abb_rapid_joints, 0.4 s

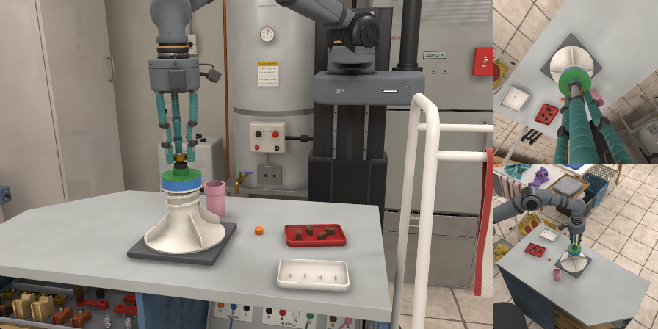R joints -2 48 56 61 -21 75 -63, 552 -341 206, 0 -1 -100, -6 -100 1, 35. Torso joints 882. Camera 1385 13 436, -93 -23 -28, -24 97 -2
MoveAbsJ [-1.9,47.6,55.5,60.7,-21.5,75.1,-63.3], vmax, fine, tool0;
g_MoveTo 34.6;
Set_torso [882.0];

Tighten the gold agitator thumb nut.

MoveAbsJ [4.1,40.4,52.3,67.8,-19.4,69.9,-111.1], vmax, fine, tool0;
